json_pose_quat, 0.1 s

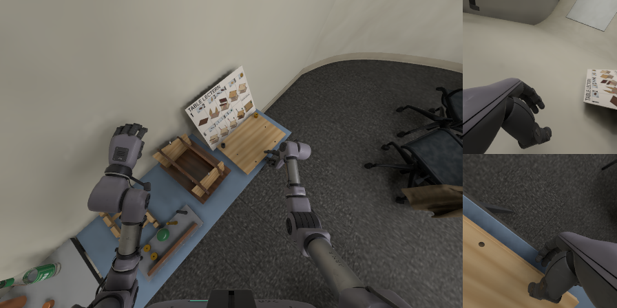R 557 -206 42, 45 73 -51, -44 -31 -84, 40, tips 15 20 124, 23 74 125, 5 74 125, -11 40 66, -27 38 59. L 487 316 386, 76 17 -62, -64 30 -70, 36, tips 15 -22 124, 23 -72 125, 5 -72 125, -13 -72 122, -34 -73 109. Base. Head 0 67. Camera 218 0 865, 39 0 -92, 0 -100 0
{"right": {"position": [0.557, -0.206, 0.042], "rotation": [0.489, -0.806, 0.322, -0.085], "gripper": 0.040, "thumb": [0.015, 0.020, 0.124], "index": [0.023, 0.074, 0.125], "middle": [0.005, 0.074, 0.125], "ring": [-0.011, 0.040, 0.066], "little": [-0.027, 0.038, 0.059]}, "left": {"position": [0.487, 0.316, 0.386], "rotation": [0.390, -0.562, 0.704, -0.189], "gripper": 0.036, "thumb": [0.015, -0.022, 0.124], "index": [0.023, -0.072, 0.125], "middle": [0.005, -0.072, 0.125], "ring": [-0.013, -0.072, 0.122], "little": [-0.034, -0.073, 0.109]}, "base": [0.000, 0.000, 0.000], "head": [0.000, 1.169]}

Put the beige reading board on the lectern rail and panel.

{"right": {"position": [0.559, -0.203, 0.039], "rotation": [0.490, -0.806, 0.321, -0.087], "ring": [-0.011, 0.040, 0.065]}, "left": {"thumb": [0.015, -0.021, 0.124], "middle": [0.005, -0.072, 0.126], "little": [-0.033, -0.073, 0.109]}, "head": [0.002, 1.169]}
